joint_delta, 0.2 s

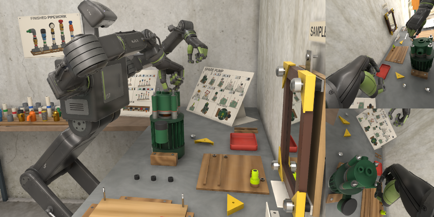R joints 115 40 -89 126 91 -61 19, 373 -27 270, 23 -8 -97, 35 94 0, 3, tips 18 34 106, 18 58 107, 7 45 62, -10 42 56, -22 42 51. L joints 115 86 -80 114 118 -75 4, 371 297 338, 0 -26 -97, -82 55 -15, 8, tips 18 -30 106, 18 -64 108, 6 -43 74, -10 -40 66, -22 -39 60. Torso joints 325. Base. Camera 724 -1034 487, -36 90 -25, 93 36 -5

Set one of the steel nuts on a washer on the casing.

R498500499499498501499497t501504497i501494497m500500500r500500500l500500500 L500500500500500500500501t500500500i500500500m500500500r500500500l500500500 B500500500
